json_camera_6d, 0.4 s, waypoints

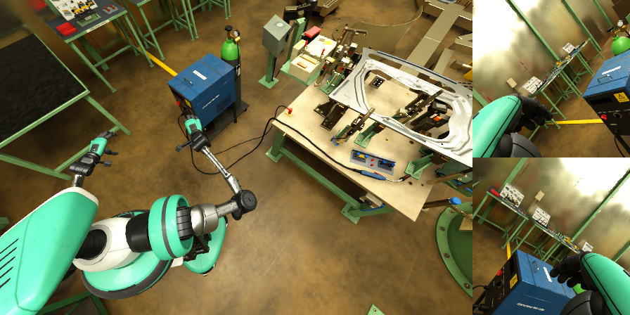R -251 -163 952, -17 -5 98, -38 -92 -11, 86, tips 15 -4 124, 21 97 125, 4 97 125, -12 98 121, -28 98 106. L -664 -74 929, 3 -11 99, 3 99 11, 86, tips 15 4 124, 21 -97 125, 4 -97 125, -13 -98 121, -28 -98 105. Base. Camera 1976, -4 -41 -91
{"right": {"position": [-0.251, -0.163, 0.952], "rotation": [-0.909, 0.394, -0.135, -0.381, -0.918, -0.113], "gripper": 0.086, "thumb": [0.015, -0.004, 0.124], "index": [0.021, 0.097, 0.125], "middle": [0.004, 0.097, 0.125], "ring": [-0.012, 0.098, 0.121], "little": [-0.028, 0.098, 0.106]}, "left": {"position": [-0.664, -0.074, 0.929], "rotation": [0.999, -0.023, -0.033, 0.026, 0.994, 0.107], "gripper": 0.086, "thumb": [0.015, 0.004, 0.124], "index": [0.021, -0.097, 0.125], "middle": [0.004, -0.097, 0.125], "ring": [-0.013, -0.098, 0.121], "little": [-0.028, -0.098, 0.105]}, "base": [0.000, 0.000, 0.000]}

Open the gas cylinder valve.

{"right": {"position": [-0.249, -0.164, 0.952], "rotation": [-0.909, 0.393, -0.138, -0.380, -0.918, -0.112], "gripper": 0.086, "thumb": [0.015, -0.004, 0.124], "index": [0.021, 0.097, 0.125], "middle": [0.004, 0.097, 0.125], "ring": [-0.012, 0.098, 0.121], "little": [-0.028, 0.098, 0.106]}, "left": {"position": [-0.663, -0.074, 0.930], "rotation": [0.999, -0.022, -0.031, 0.025, 0.994, 0.105], "gripper": 0.086, "thumb": [0.015, 0.004, 0.124], "index": [0.021, -0.097, 0.125], "middle": [0.004, -0.097, 0.125], "ring": [-0.013, -0.098, 0.121], "little": [-0.028, -0.098, 0.105]}, "base": [0.011, 0.016, -0.017]}
